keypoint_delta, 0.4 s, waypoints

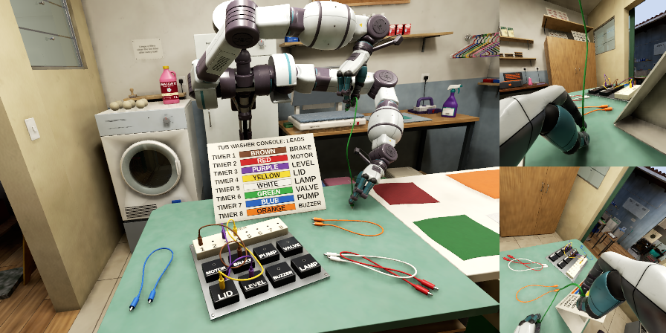R 337 142 951, 0 100 0, -85 0 -52, 0, tips 20 46 153, 24 73 155, 9 56 79. L 360 504 922, -59 77 -23, 16 40 90, 0, tips 21 -43 153, 24 -71 155, 9 -54 85. Base. Camera 536, -2 35 94, 100 7 0

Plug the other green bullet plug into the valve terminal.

R500501500t503520493i503479492m500500500 L498499500504502499504502499t502494499i501507498m500500496 B500500500
